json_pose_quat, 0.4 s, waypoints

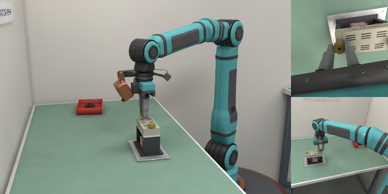R 492 342 981, 0 0 -100, -18 98 0, 24. Camera 649 1530 1359, -13 -96 -26, -99 14 0
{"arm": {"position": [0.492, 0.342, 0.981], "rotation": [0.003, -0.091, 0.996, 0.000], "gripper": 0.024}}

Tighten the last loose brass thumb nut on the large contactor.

{"arm": {"position": [0.492, 0.343, 0.980], "rotation": [-0.001, 0.435, 0.900, 0.000], "gripper": 0.000}}
